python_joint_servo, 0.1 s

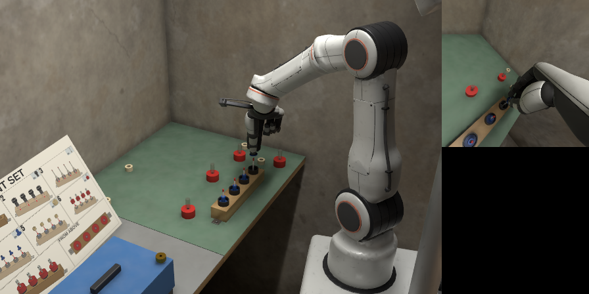R joints 43 2 126 -58 33 72, 409 -407 139, 6 -3 -100, 13 -99 3, 0, tips 22 56 177, 34 79 179, 9 74 178, -14 58 85, -30 58 78. Torso joints 568. Base. Camera 115 1012 959, 24 -84 -49, -96 -27 -1
arm.servo_j([0.745, 0.027, 2.193, -1.019, 0.578, 1.260])
arm.gripper.move(0.000)
arm.move_thumb(0.022, 0.056, 0.177)
arm.move_index(0.034, 0.079, 0.179)
arm.move_middle(0.009, 0.074, 0.178)
arm.move_ring(-0.014, 0.058, 0.085)
arm.move_little(-0.030, 0.058, 0.078)
torso.move(0.568)
base.move(0.000, 0.000, 0.000)

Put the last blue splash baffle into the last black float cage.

arm.servo_j([0.753, 0.030, 2.195, -1.012, 0.562, 1.263])
arm.move_thumb(0.023, 0.060, 0.176)
arm.move_index(0.033, 0.074, 0.176)
arm.move_middle(0.009, 0.073, 0.177)
arm.move_ring(-0.014, 0.059, 0.085)
arm.move_little(-0.030, 0.057, 0.078)
